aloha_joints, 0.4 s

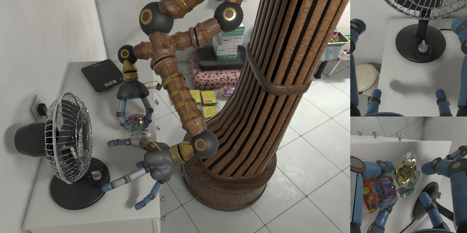R joints -85 38 96 76 6 -84 -60, 523 242 843, -6 71 -71, 66 56 50, 78, tips 0 -51 178, 46 0 177, 0 46 177, -48 1 177. L joints -18 54 136 103 14 -95 11, 551 501 901, 87 -1 -50, 34 -71 61, 195, tips 0 110 179, 110 0 179, 0 -110 179, -110 0 179. Torso joints 562. Camera 435 960 1671, -6 -67 -74, -100 9 1
[-0.312, 0.944, 2.366, 1.792, 0.245, -1.664, 0.189, 1.00, 0.000, 0.110, 0.179, 0.110, 0.000, 0.179, 0.000, -0.110, 0.179, -0.110, 0.000, 0.179, -1.479, 0.657, 1.680, 1.323, 0.110, -1.461, -1.050, 0.40, 0.000, -0.051, 0.178, 0.046, 0.000, 0.177, 0.000, 0.046, 0.177, -0.048, 0.001, 0.177, 0.562]

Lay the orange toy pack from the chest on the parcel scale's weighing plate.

[-0.312, 0.945, 2.366, 1.792, 0.245, -1.664, 0.189, 1.00, 0.000, 0.109, 0.179, 0.110, 0.000, 0.178, 0.000, -0.109, 0.179, -0.110, 0.000, 0.178, -1.520, 0.672, 1.671, 1.436, 0.101, -1.544, -0.997, 0.40, 0.000, -0.050, 0.178, 0.049, 0.000, 0.179, 0.000, 0.049, 0.179, -0.048, 0.000, 0.178, 0.562]
